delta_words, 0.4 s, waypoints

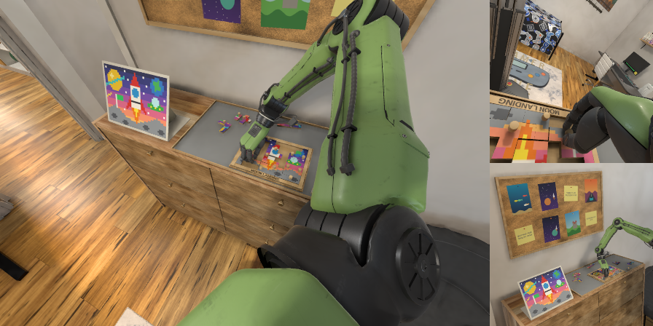R 29 520 430, -2 100 0, -75 -2 -66, 5, tips 15 37 124, 24 56 125, 6 57 125, -10 41 63. Base. Head -40 52. Camera 558, 0 79 62, 100 0 0

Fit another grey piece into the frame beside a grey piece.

R right 0 tipaway 0 open 2t500498500i500502500m500502500r500500500
